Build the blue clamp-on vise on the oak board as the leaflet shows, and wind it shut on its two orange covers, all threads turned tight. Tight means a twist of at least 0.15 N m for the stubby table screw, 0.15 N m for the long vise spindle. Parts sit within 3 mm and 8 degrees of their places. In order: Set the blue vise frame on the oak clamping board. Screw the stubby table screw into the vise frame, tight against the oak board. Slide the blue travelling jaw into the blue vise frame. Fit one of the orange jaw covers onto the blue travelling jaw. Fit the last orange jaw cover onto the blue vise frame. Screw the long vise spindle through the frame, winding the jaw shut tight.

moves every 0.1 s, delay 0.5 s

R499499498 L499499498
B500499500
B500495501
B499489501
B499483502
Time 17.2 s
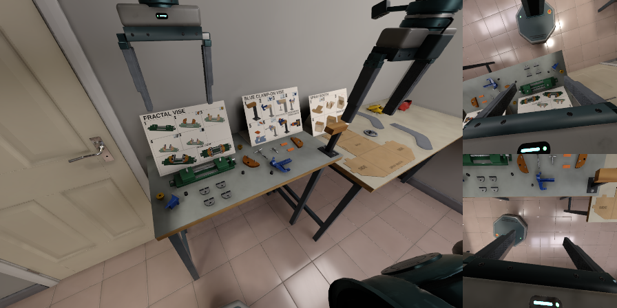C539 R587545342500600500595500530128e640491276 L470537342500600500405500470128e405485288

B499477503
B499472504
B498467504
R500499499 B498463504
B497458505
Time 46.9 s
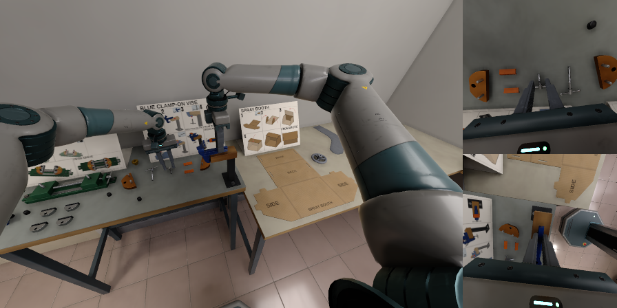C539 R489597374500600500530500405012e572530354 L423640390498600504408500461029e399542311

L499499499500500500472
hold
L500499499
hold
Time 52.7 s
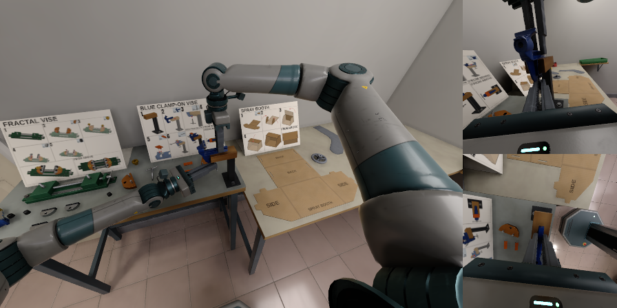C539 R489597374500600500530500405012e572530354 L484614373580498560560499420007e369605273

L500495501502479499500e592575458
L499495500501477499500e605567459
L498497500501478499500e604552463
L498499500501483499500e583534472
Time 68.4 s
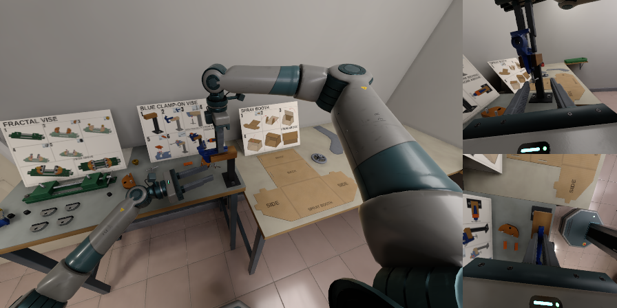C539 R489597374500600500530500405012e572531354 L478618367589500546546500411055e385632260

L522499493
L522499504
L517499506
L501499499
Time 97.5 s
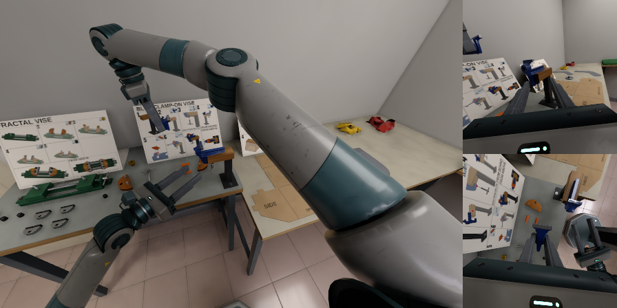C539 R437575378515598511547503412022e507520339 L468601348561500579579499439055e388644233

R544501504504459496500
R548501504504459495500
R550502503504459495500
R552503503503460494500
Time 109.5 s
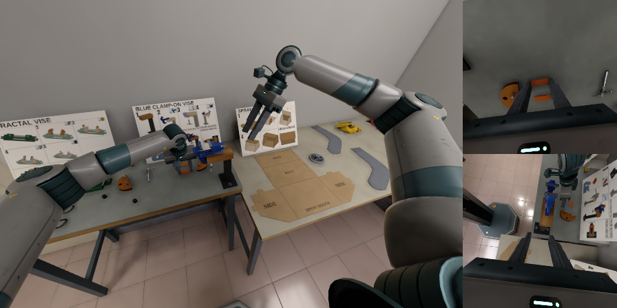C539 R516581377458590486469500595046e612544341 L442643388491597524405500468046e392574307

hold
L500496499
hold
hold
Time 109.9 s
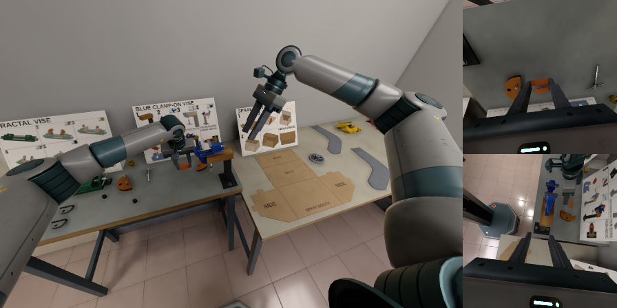C539 R516581377458590486469500595046e612544341 L442631388492597524405500468046e392567307

hold
hold
L498499498
hold
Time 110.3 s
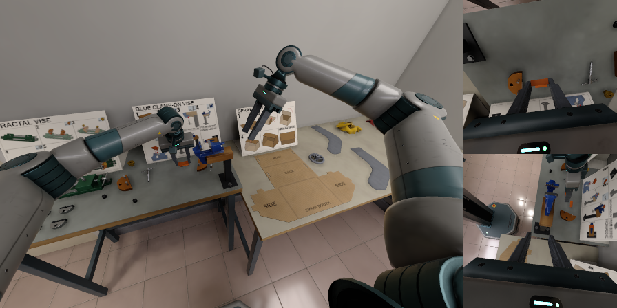C539 R516581377458590486469500595046e612544341 L442627388491597524405500468046e392565308

hold
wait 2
L497490493500493496500
L495479487500485493500
L496464481499476489500
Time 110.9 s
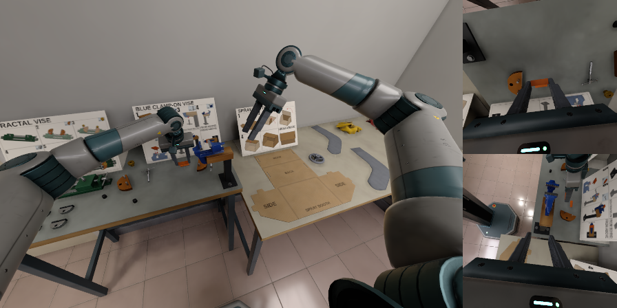C539 R516581377458590486469500595046e612544341 L442627388491597524405500468046e391565307

L500453478498471487500
R499498498 L507444479497468486500e495486498
L514439481496468486500e502483502
L521439484495468486500e508478506
Re498499501 L527440486495469487500e512475510
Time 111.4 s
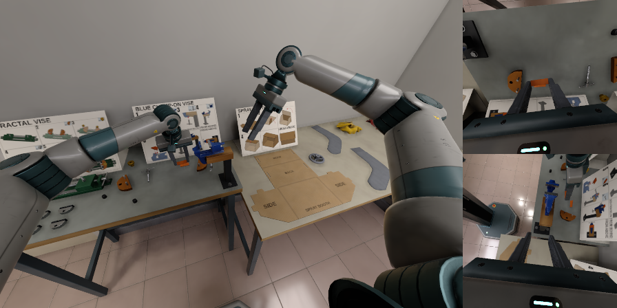C539 R516581377458590486469500595046e612544341 L441622385494597523410505456046e388564306

L532442487494469487500e516468509
L536444488494468487500e518462509
L539449488493467487500
L542456488492466488500
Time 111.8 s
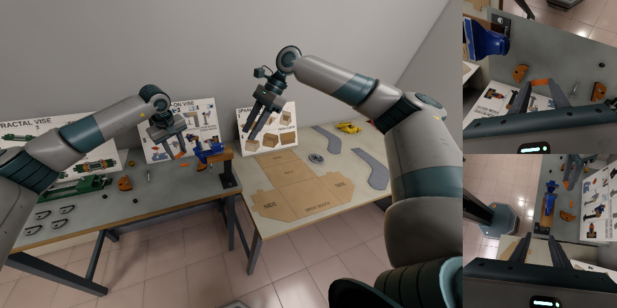C539 R516582377458590486469500595046e613544341 L445604379502598519434516427046e387559306

L543468488491466488500
L543480489490466488500
L539496489490467489500
L533508489491470490500
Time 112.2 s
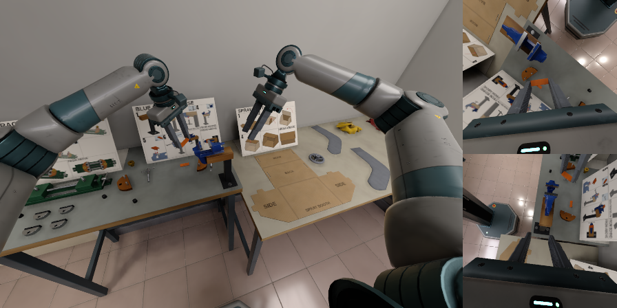C539 R516581377458590486469500595046e613543341 L456585375510598515467518407046e392547308

L524514490493477492500
L515513492495484494500
L508508495497491497500
L504505496498495498500
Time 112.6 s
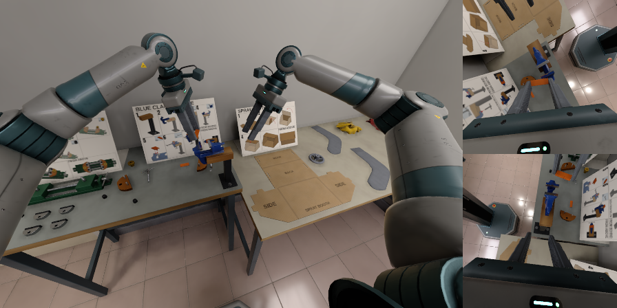C539 R516581377458590486469500595046e612543341 L470577372519598510507509401046e400543312

hold
L501500498
hold
hold
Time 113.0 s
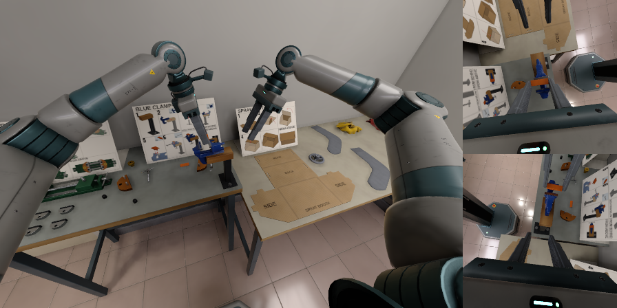C539 R516581377458590486469500595046e612543341 L477581370524597508529501404046e401547313

L499500498
L500502498501499500500
L500505498
L501506498501499501500
L501506498501499501500
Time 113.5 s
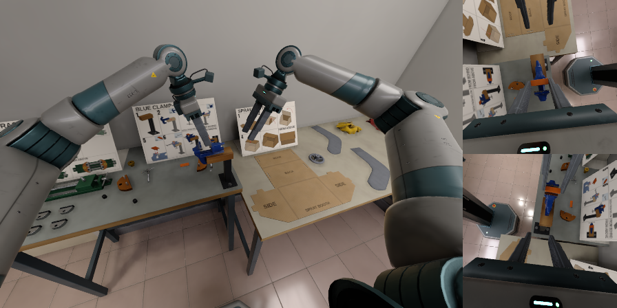C539 R516581377458590486469500595046e612543341 L478582370525597507531500405046e401548313

L503504498
L503504498
L502503499
L500503499
L500502499
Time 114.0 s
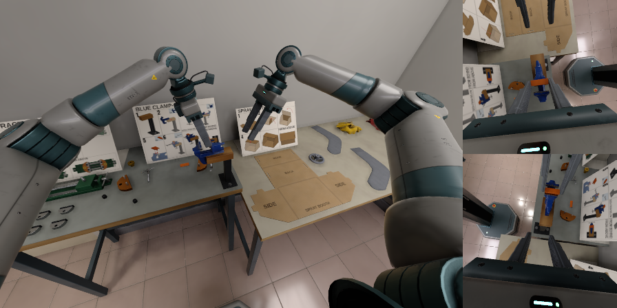C539 R516581377458590486469500595046e612543341 L478584370524597509532501405046e401549313

hold
L499501498
hold
hold
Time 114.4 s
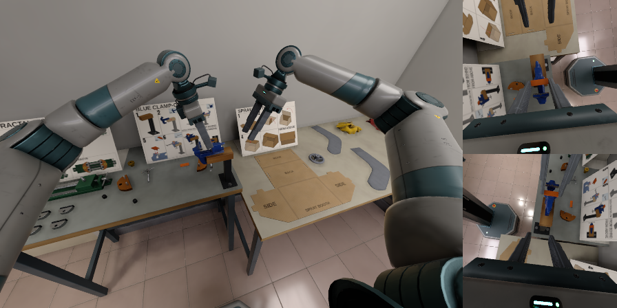C539 R516581377458590486469500595046e612543341 L479586370523597509532501405046e401549313

L499500499500500500516
hold
hold
hold
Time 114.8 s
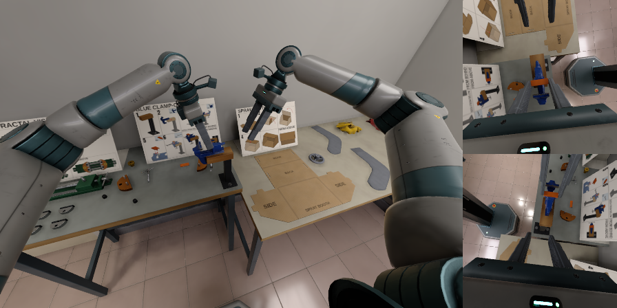C539 R516581377458590486469500595046e612543341 L479586370523597509532501405046e401550313

L499498498
L498490497
L494481495500499500500
L484471487500493501500
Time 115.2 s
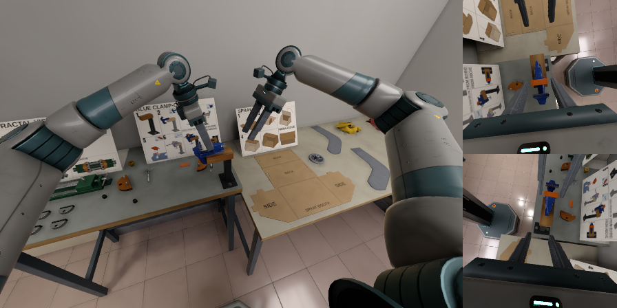C539 R516581377458590486469500595046e612543341 L479586370524597509532501405062e401550313

L473468479500484502500
L457478476500473503500
L444495480501464503500
L437518493502459502500
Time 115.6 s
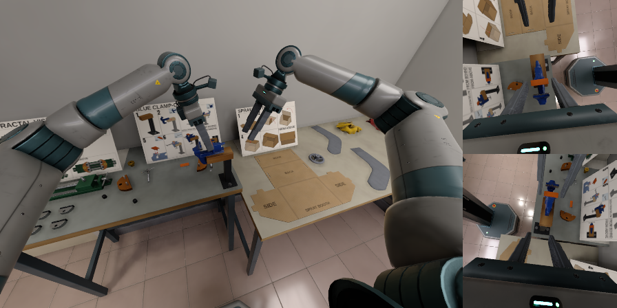C539 R516581377458590486469500595046e612543341 L479585370523597509532501405062e401549313

L437535508503459502500
L442548522503461501500
L448552532504464500500
L455556538505466499500
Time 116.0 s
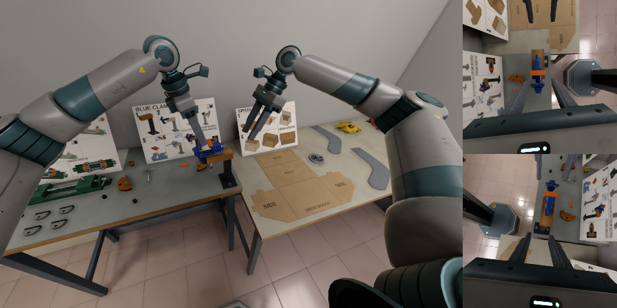C539 R516581377458590486469500595046e612543341 L470577364519597514550502413062e391543307

L461557542506466499500
L468558545507466499500
L475558548508465498500
L487554549510463497500
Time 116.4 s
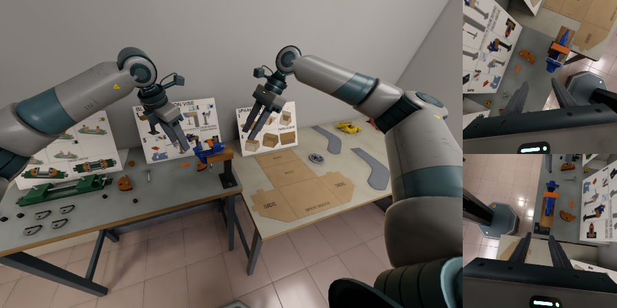C539 R516581377458590486469500595046e613543341 L450588367509597523583506445062e380550301

L498547546511463496500
L509533536510469496500
L512519524508477497500
L511508513506486498500
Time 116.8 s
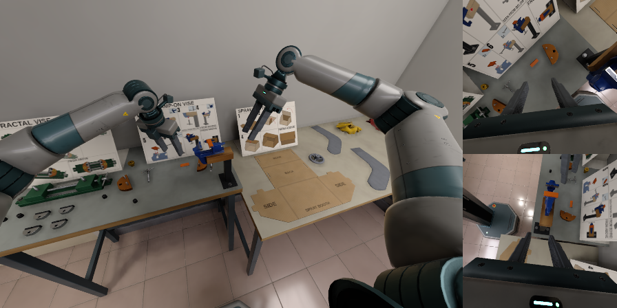C539 R516581377458590486469500595046e613543341 L437607381500595530598506481062e380561301

L506503506504492499500
L503501502
hold
hold
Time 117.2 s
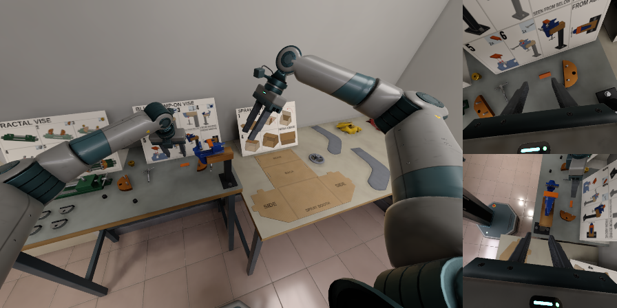C539 R516581377458590486469500595046e613543341 L436622396490592538598502521062e389570305

hold
hold
hold
L500505500
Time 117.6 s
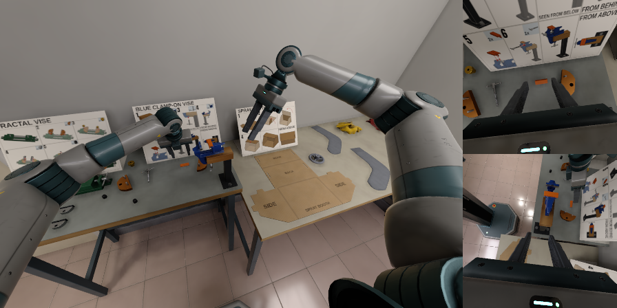C539 R516581377458590486469500595046e613543341 L438624398487591540595500531062e392571307

L499514501
L499528503
L498538505
L497542506
L498540506
L498529504
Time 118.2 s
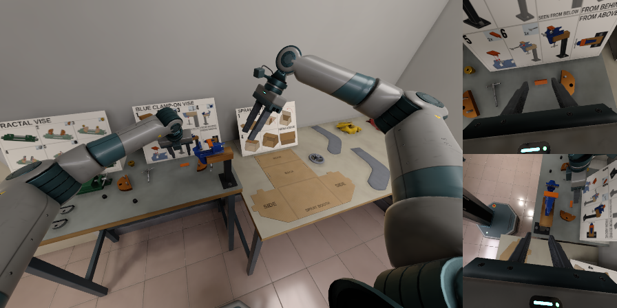C539 R516581377458590486469500595046e613543341 L439625399487591540595500531062e392572307

L499518502
L499507500
hold
hold
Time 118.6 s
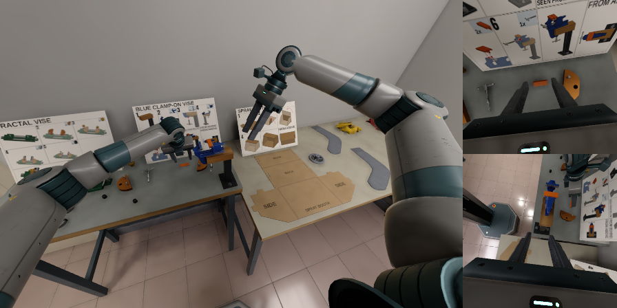C539 R516581377458590486469500595046e613543341 L438637401487591540595500531062e394579306

L499499498500500500481
hold
hold
hold
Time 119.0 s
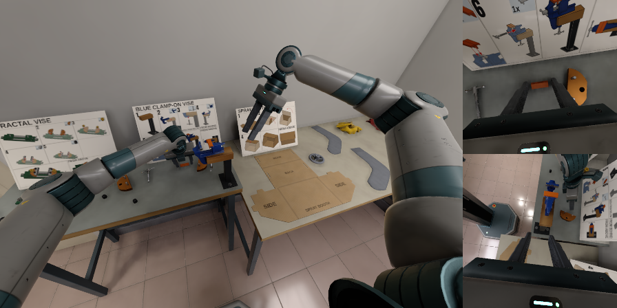C539 R516581377458590486469500595046e613543341 L438643402487591540595500530062e395581306

L499498499
L499494499
L500486498
L501472495
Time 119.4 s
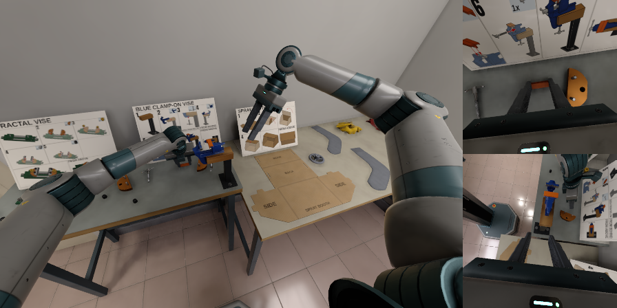C539 R516581377458590486469500595046e613543341 L438643402487591540595500530046e395581306

L502460492
L502457491
L501465492
L501478494
hold
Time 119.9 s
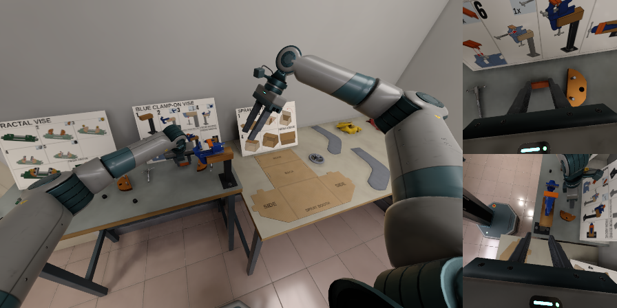C539 R516581377458590486469500595046e613543341 L438640401487591540595500530046e394579306

hold
L499498499
hold
hold
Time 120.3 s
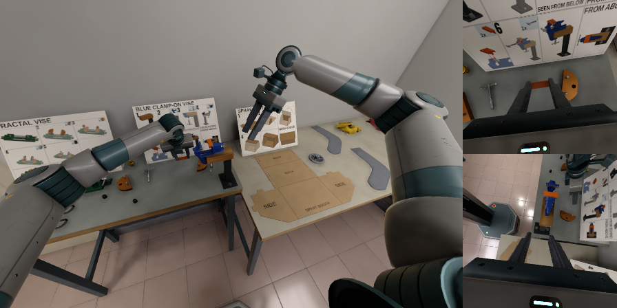C539 R516581377458590486469500595046e613543341 L439628399487591540595500530046e392574307

L494495496502505500500
L488491492504511499500
L478484486507521498500
L472478480509529498500
L471470474511535499500
L477465469512537500500
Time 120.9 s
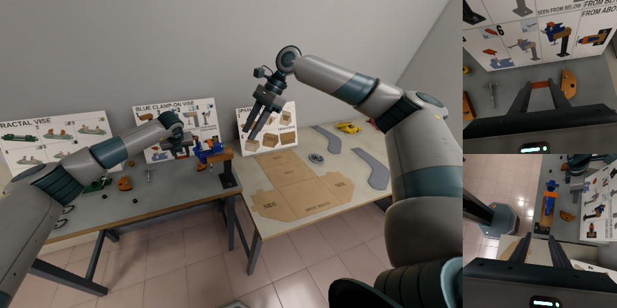C539 R516581377458590486469500595046e613543341 L439627399487591540595500530046e392573306

L488458465511538503500
L499454461510538505500
L511450459509537508500
L520449459508535510500
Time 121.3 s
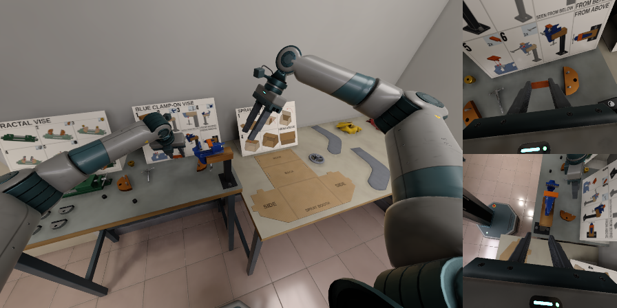C539 R516581377458590486469500595046e612543341 L432622395499587549600497507046e375573295

L529449460505532512500
L536451462502529514500
L542454465499526516500
L547458469496524518500
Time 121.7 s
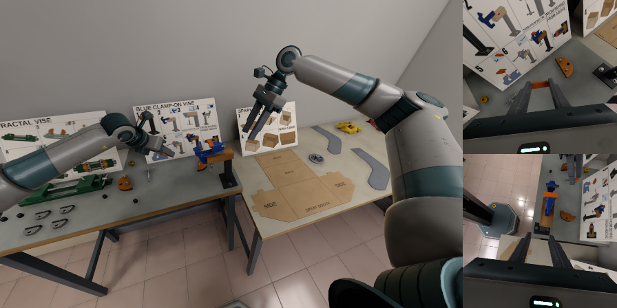C539 R516581377458590486469500595046e613543341 L428609384519581556593503465046e360568281

L552463474492522519500e542449543
L555468479488521521500
L557476488483519522500
L555485496478516522500
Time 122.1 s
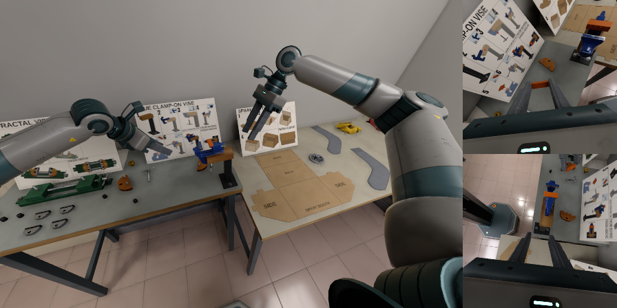C539 R516581377458590486469500595046e613543341 L437593372527581553574518435046e359558281

L548496505475512520500
L538504511475509518500
L526507511480506513500
L516506509486503509500e555490519
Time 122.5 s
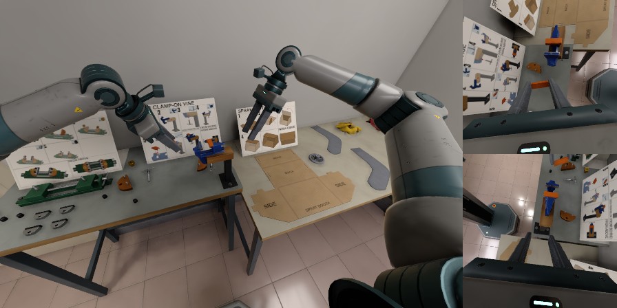C539 R516581377458590486469500595046e613543341 L454581364520590538550524417046e375541296

L508504505492501505500e532490508
L503502502e519491504
L501500500498501501500e511494502
hold
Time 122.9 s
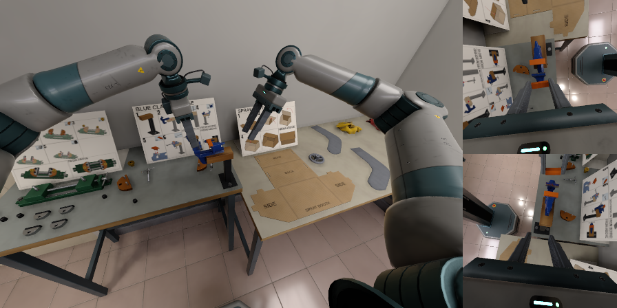C539 R516581377458590486469500595046e612543341 L469580366502600509533508406046e403531311

hold
hold
L500499499
hold
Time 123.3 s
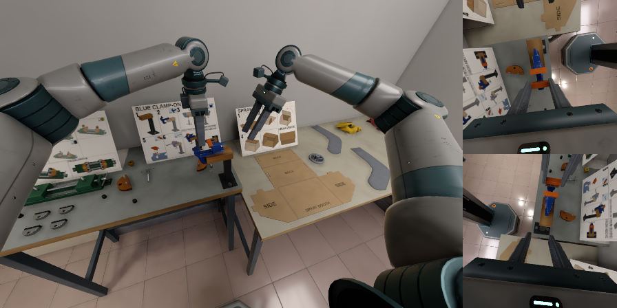C539 R515581377458590486469500595046e612543341 L473581368496600499531500405046e412528313

hold
L499500498
L499502498
L499504498500499501500
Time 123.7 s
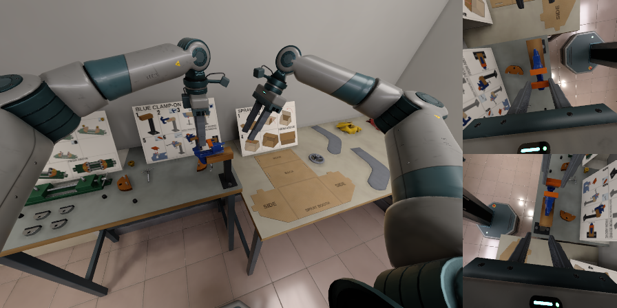C539 R516581377458590486469500595046e612543341 L473582368496600498530500405046e412528314

L499506498499499502500
L498505498
L497504498
L497503498
L497503498
L498503498
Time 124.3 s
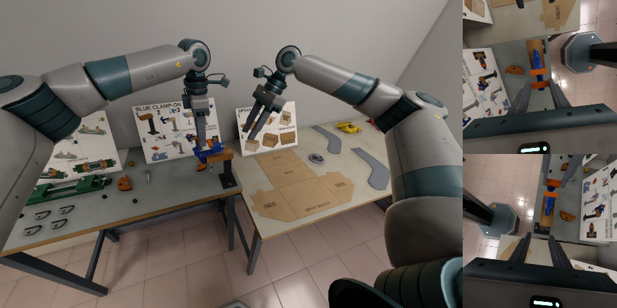C539 R516581377458590486469500595046e612543341 L473583368495600498531500405046e413528314

L499503498
hold
hold
hold
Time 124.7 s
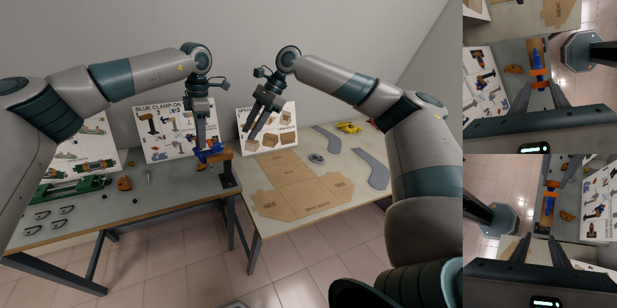C539 R516581377458590486469500595046e612543341 L472584368494600497531499405046e413529314

L499499498500500500516
hold
hold
hold
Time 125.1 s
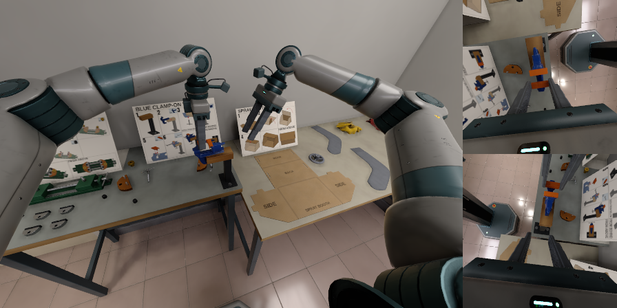C539 R516581377458590486469500595046e612543341 L472585368494600497531499405046e412530314

R495499498 L499498499
R476500496 L500491499
R454501494500500500497 L499484499500501500500e506486498
R438502493 L492482501500505500500
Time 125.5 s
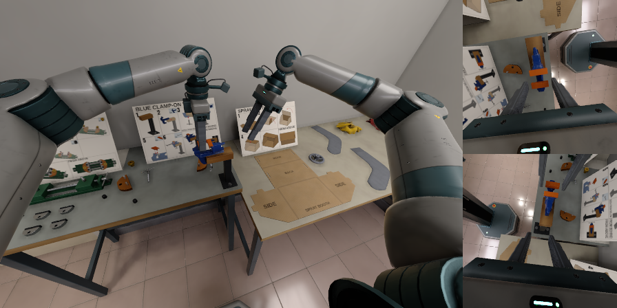C539 R516581377458590486469500595046e612543341 L472585368494600497531499405062e412530314

R436502493 L480486504500510499505
R454501494 L463502509500519499500
R475500496 L450518513500526498503
L441531515500531498500
L438536516500533499503
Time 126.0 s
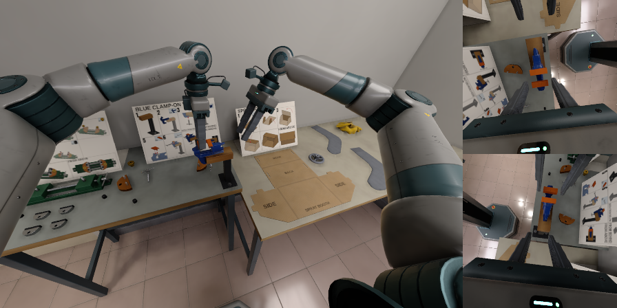C539 R504582376458590486469500595043e604543345 L472582368494600497529499404062e413526313

L436537516500534499500
L436537516500534499503
L435538515500534499500
L435538516501533499503
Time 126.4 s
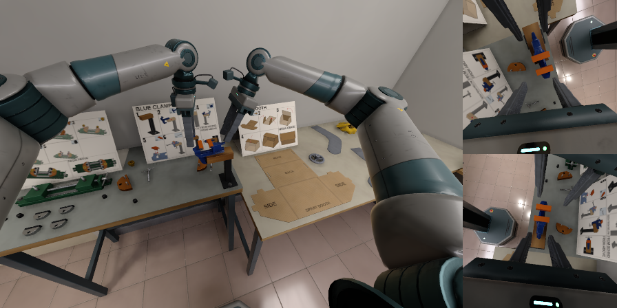C539 R493582375459590486469500595043e596543349 L458585372495600498505498400069e404530311

L435537516501533500500
L436537516501534500500
L436537516501534500500
L437537516501534500500
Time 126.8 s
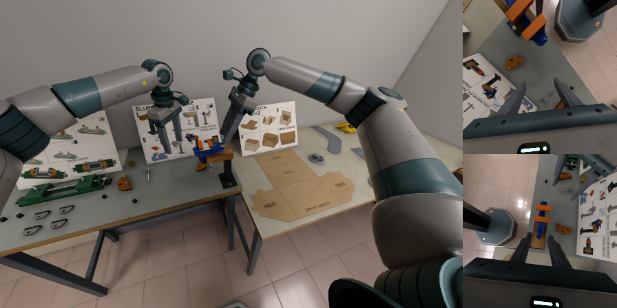C539 R493582375458590486469500595043e596543349 L437598378496600500467498406075e392539307

L440535515501532500500
L446532513501529501500
L458524510502522501500
L470516506502516501500
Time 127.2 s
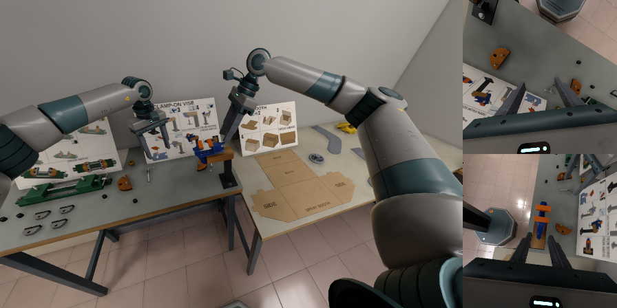C539 R493582375458590486469500595043e596543349 L416611384497600501434499425078e385547304

L483509503501509501500
L491504501501505501500
L497501500
L499500499500501500500
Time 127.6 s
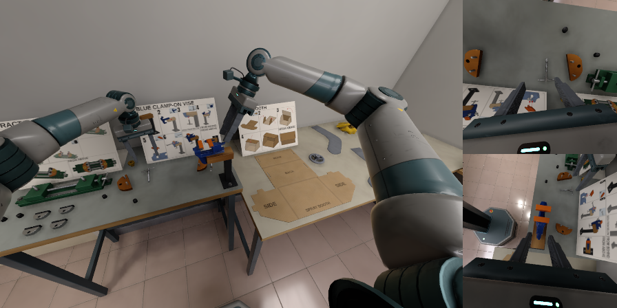C539 R493582375458590486469500595043e597543349 L398622388498600503413500451078e382553302

hold
L500499499
hold
hold
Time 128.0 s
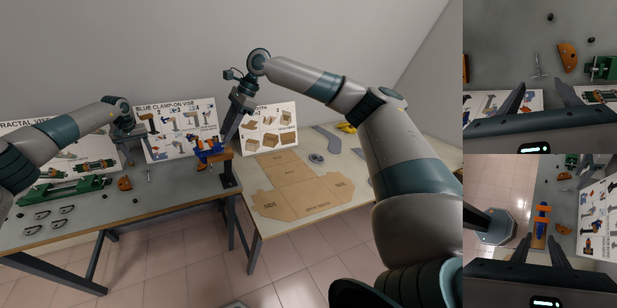C539 R493582375458590486469500595043e597543349 L394624390498600504409500459078e382555302

hold
hold
hold
L501498498
